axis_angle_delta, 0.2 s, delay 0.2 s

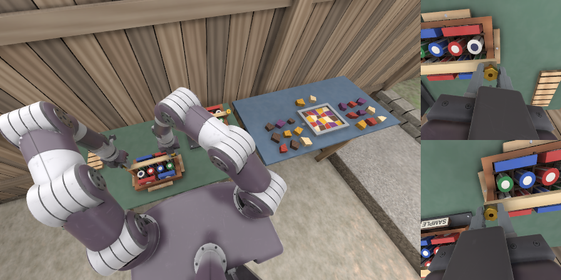R 420 58 160, -1 -1 -100, -1 100 -1, 27. L 422 302 168, -1 0 -100, 26 97 -1, 29. Base. Camera 8 -19 902, 50 -16 -85, -31 -95 0

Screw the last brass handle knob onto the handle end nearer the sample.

right position: 0.1 0.0 -0.1; rotation: 0.61 -0.76 0.20 0.1; gripper: 2.1
left position: 0.0 0.0 -0.5; gripper: 1.9
base: 0.0 0.0 0.0
